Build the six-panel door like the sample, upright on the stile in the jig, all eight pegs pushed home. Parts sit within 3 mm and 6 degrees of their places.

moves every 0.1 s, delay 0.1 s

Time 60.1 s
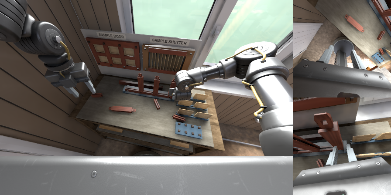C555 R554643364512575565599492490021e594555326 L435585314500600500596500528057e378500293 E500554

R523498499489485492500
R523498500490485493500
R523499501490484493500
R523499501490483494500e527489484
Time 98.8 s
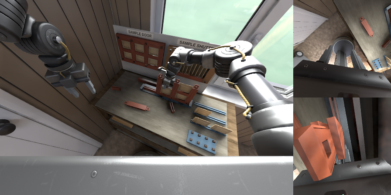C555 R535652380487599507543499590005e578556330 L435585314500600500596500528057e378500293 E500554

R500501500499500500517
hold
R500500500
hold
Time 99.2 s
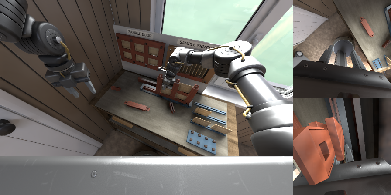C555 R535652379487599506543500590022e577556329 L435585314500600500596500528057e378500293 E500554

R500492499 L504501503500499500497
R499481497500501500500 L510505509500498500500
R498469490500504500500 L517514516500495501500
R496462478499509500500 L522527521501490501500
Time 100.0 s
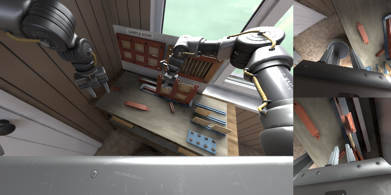C555 R534632368487599506559503581022e588543327 L446600325498600500589502546054e392508309 E500554

R508465472496520500500e517473490 L523544523502483501500
R511468473496520500500e516468488 L523545523502483501500
R512469473496520500500e515472488 L523546523502483501500
R513471472496520499500e515473487 L522545522502483501500
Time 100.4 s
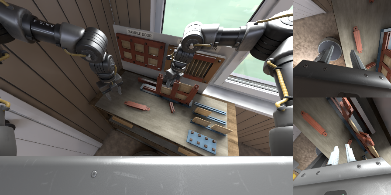C555 R537617356488599506580506560022e596532322 L456619335496600501575502567054e406520322 E500554

R515473472496520499500e514471485 L521546521502483501500
R516474471496519499500e514469482 L521546521502483501500
R517475471496520499500e514471481 L521547521502483501500
R518477470496520498500 L520547520502483501500
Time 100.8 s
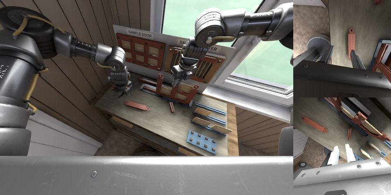C555 R542605344491599504593507535022e602520316 L465638344494600501556502583054e419536329 E500554

R519478469496520498500e516478481 L518545518503484501500
R521480469497520498500e515475477 L515540515503487501500
R522481469497520497500e516477476 L511533512502491500500
R523481467497520497500 L507527508
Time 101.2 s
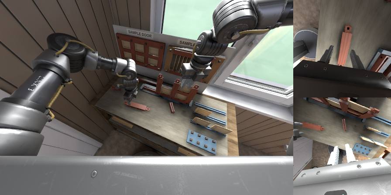C555 R550596332494600502600506507022e609511307 L472657351492600502537501593054e431552332 E500554

R522482468498519497500 L503517504
R522484471498517497500e516482475
R520486475498514497500e513480474
R516487479499510498500e511485477 L500499500500499500500
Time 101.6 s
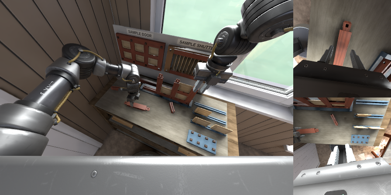C555 R559589319498600501598502480022e617503297 L474665353492600503533500594054e435559331 E500554

R511490485499506499500
hold
hold
hold
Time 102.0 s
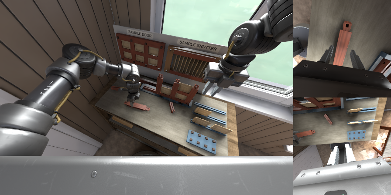C555 R564585313500600500595500470022e620500290 L475664353492600503532500595054e435559332 E500554

hold
hold
R500499499
R500499499
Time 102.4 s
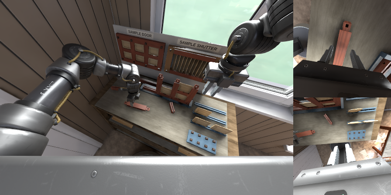C555 R564585313500600500595500470022e620500290 L475664353492600503532500595054e435559332 E500554

L500500499
hold
hold
hold
L500508500
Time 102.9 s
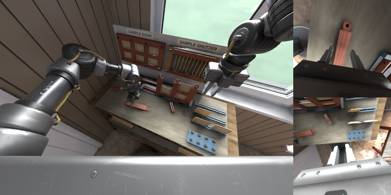C555 R564585312500600500595500470022e620499290 L475664353492600503532500595054e435559332 E500554

L501516501
L500519501
L500518501
L500517499
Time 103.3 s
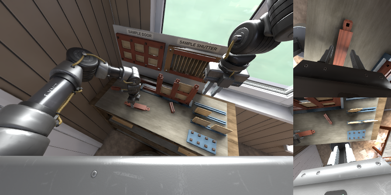C555 R564585312500600500595500470022e620499290 L475669353492600502532500595054e436563331 E500554

L500515499
L500509500
hold
L500500500
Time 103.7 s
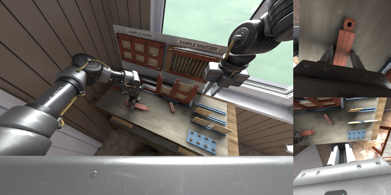C555 R564585312500600500595500470022e620499290 L475675353492600502532500595054e438568331 E500554

L500500499501501500460
L500500499500501500460
L500499500500500500460
L500499500500499500460
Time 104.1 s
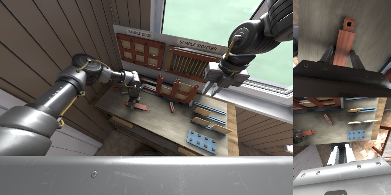C555 R564585312500600500595500470022e620499290 L475676353492600503533500594047e437567331 E500554

L500500500500500500490
L500500500500500500490
L500500500500500500490
hold
hold
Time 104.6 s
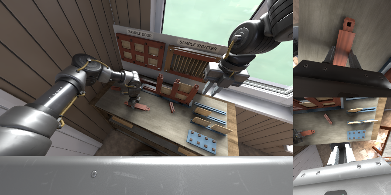C555 R564585312500600500595500470022e620499290 L475675353492600503533500595040e438568331 E500554

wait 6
L500488500e500489502
L500476501501499500500e494479502
L502471506505495497500e488478503
L504475509509491495500
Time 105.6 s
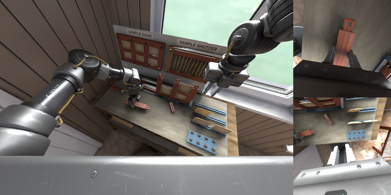C555 R564585312500600500595500470022e620500290 L475670353492600504531499595040e437564331 E500554

L505481512511489493500
L506486513512488492500
L507489513512487492500
L507488513513487491500
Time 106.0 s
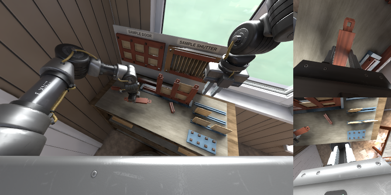C555 R564585312500600500595500470022e620500290 L477662359500598520514481597040e430559331 E500554

L507489513512488490500
L507490514511488489500
L507490514511488489500
L507490514511489489500
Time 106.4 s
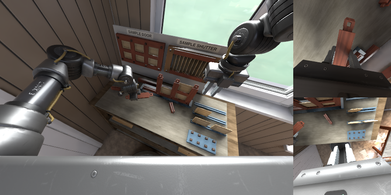C555 R564585312500600500595500470022e620500290 L481657365510592539490462592040e422560331 E500554

L507490514511489488500
L507490515511489488500e487506498
L507490514510490487500e488506497
L507490514510490486500
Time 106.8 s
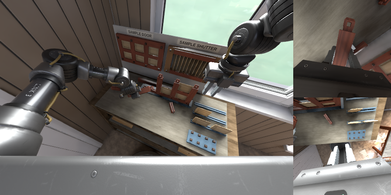C555 R564585312500600500595500470022e620500290 L483653371517583552471453584040e418562330 E500554

L507490514510490486500
L507490515509491485500
L508491515509492485500
L507491515509492484500
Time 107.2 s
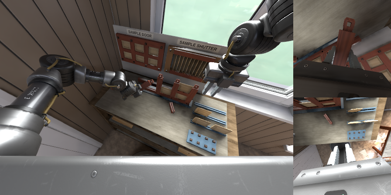C555 R564585312500600500595500470022e620500290 L487649377525571565450452572040e413566328 E500554

L508491514509492484500e492512496
L507491514509493484500e494512496
L508492514508494484500e498511497
L507492514508494483500
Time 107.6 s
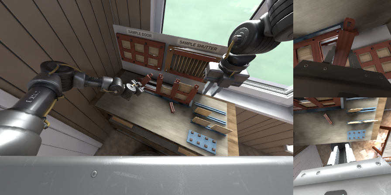C555 R564585312500600500595500470022e620499290 L490645384532554578430459558040e409573326 E500554

L508492514508495482500
L508492514508495482500
L508492514508496482500
L508492514508497482500
